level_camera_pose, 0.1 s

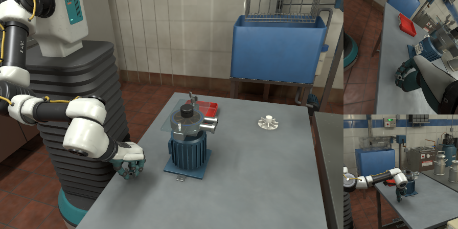R -152 529 535, 0 100 0, 73 0 68, 9, tips 15 33 124, 24 56 126, 6 59 125, -10 43 56, -22 41 51. Base. Camera 552, -3 53 85, 100 6 0
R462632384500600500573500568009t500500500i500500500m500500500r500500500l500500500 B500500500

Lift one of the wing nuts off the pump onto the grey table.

R462634384500600500573500568000t502513496i498493497m500494497
